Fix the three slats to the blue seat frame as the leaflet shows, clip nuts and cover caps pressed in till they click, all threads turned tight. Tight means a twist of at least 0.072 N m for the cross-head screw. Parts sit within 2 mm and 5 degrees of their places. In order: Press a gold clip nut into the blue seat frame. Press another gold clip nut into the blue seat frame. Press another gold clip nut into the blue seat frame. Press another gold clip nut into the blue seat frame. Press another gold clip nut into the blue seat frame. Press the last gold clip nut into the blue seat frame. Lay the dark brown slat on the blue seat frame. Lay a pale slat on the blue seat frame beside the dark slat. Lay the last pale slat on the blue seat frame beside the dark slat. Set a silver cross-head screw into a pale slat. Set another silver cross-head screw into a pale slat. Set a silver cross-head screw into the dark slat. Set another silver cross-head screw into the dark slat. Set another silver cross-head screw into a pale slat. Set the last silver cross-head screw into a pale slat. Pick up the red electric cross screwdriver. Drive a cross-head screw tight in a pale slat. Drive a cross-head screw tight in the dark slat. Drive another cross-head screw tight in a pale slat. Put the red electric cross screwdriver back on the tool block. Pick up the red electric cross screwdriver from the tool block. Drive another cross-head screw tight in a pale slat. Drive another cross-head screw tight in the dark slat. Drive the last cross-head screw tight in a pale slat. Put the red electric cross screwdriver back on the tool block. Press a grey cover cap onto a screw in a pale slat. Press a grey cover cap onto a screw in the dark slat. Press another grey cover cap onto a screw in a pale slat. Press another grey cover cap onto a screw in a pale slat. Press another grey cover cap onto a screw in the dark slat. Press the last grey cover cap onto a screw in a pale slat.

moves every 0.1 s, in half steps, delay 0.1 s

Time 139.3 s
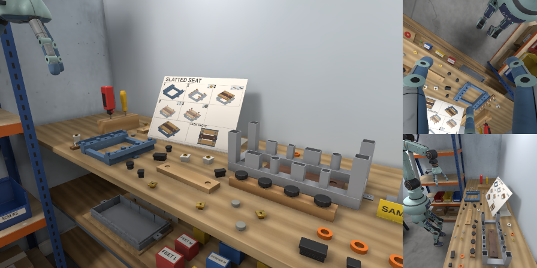C518 R412508381500600500418500557142t500418647i571541647m429541647e345423329

hold
R500492500
R502476501e500480500
R501462503e500460500
R503458504501500498500e503448499
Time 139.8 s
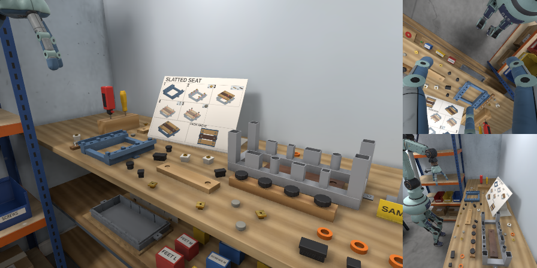C518 R411503381501600501418500557142t500418647i571541647m429541647e345422328

R503472504500500500500e504456502
R498488499499500502500e504474502
R496502496
hold
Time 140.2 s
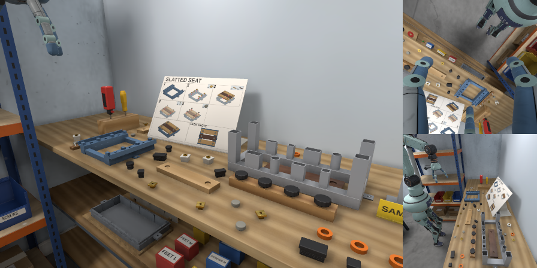C518 R412499382500600500418500557142t500418647i571541647m429541647e346413329

hold
hold
hold
B505501499
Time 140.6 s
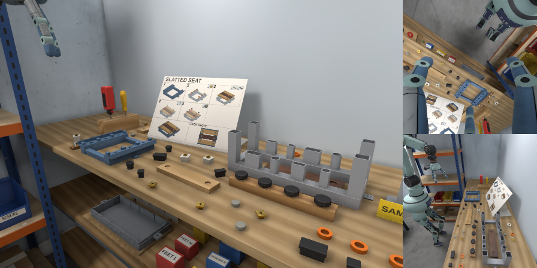C518 R412499381500600500418500557142t500418647i571541647m429541647e345413328

B514502498
B527504495
B540505493
R505502507 B551506491
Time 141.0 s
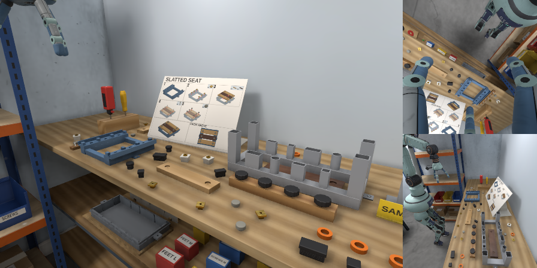C518 R416499389501600501418500558142t500418647i571541647m429541647e350414338

B558507490
B561508490
B563509490
B562509489
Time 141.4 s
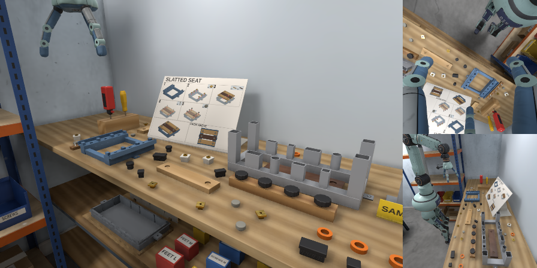C518 R429499408500600500420500560142t500418647i571541647m429541647e359413355

B558508490
B551506491
B541505493
B529504495
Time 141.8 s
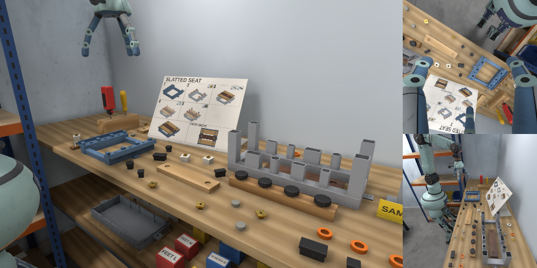C518 R443499428500600500422500562142t500418647i571541647m429541647e372413377

B517503497
hold
hold
hold
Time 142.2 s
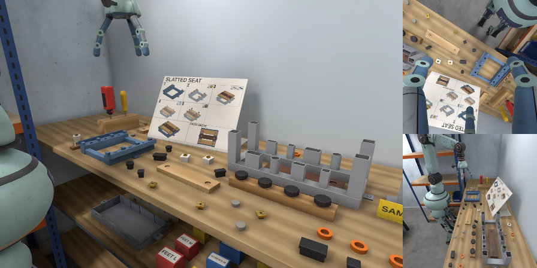C518 R446499432500600500422500563142t500418647i571541647m429541647e376414385

hold
hold
R501500503
hold
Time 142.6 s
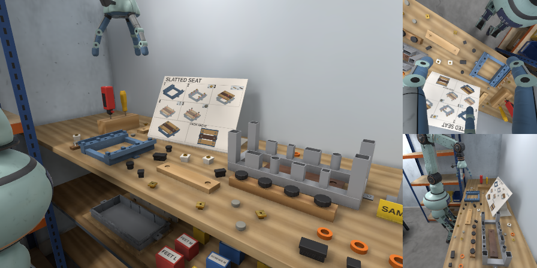C518 R446499432500600500422500563142t500418647i571541647m429541647e376414384

hold
R503508495500498500500t500509500i492495500m508495500
R508518488500496500500t500512500i490494500m510494500
R512534481500496500500t500511500i490495500m510495500
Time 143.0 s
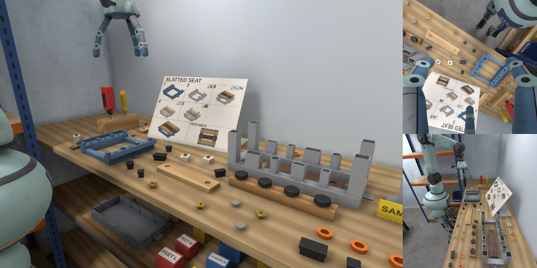C518 R447501431500600500421500562132t500426647i564537647m436537647e376414385

R514550476500494500500t500508499i491495499m509495499
R513558475500494500500t500506500i491495500m509495500
R514558476500494500500t500505500i491494500m509494500
R514558476500494500500t500506500i490494500m510494500
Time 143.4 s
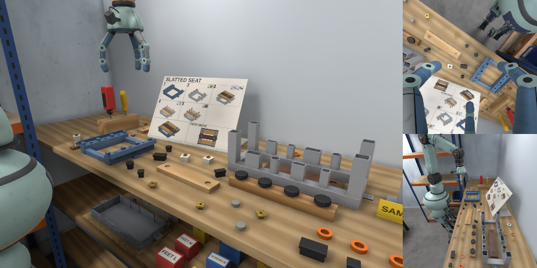C518 R449511426500600501419500559112t500434647i554532647m446532647e379414386

R514560476498494499500t500507500i490494500m510494500
R514560476498494499500t500508500i490495500m510495500
R514560476500494500500t500508500i490494500m510494500
R514558478501494498500t500508500i490494500m510494500
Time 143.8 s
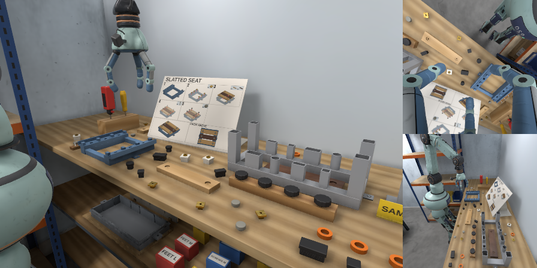C518 R452524421500600500416500555088t500443647i543525647m457525647e385415389

R514560478501494498500t500508500i490494500m510494500
R514558476500494500500t500509500i489494500m511494500
R513558475500494500500t500511500i489494500m511494500
R514558476498494499500t500512500i489494500m511494500
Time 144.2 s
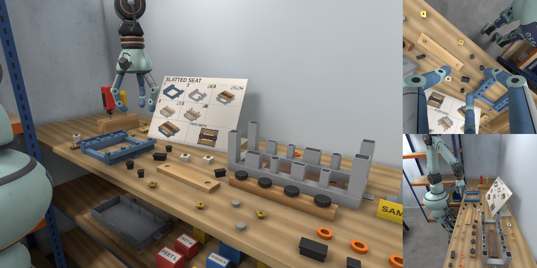C518 R455537416499600500414499551063t500453647i531518647m469518647e393416392

R514560478498492499500t500512500i495497500m505497500
R514560478500492500500t500512500i496497500m505497500
R514558476501494498500t500512500
R514558476501494498500t500511496i483490493m516490493
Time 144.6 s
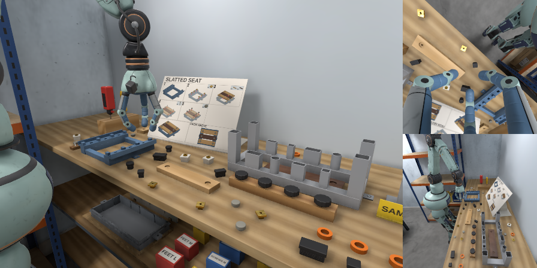C518 R458550411499600500411499546041t500468647i523513647m477513647e403420395

R513560475500494500500t500504500i499500500m501500500
R514560478498494499500t500501501
R514560478498494499500t500499502
R513558479500494500500
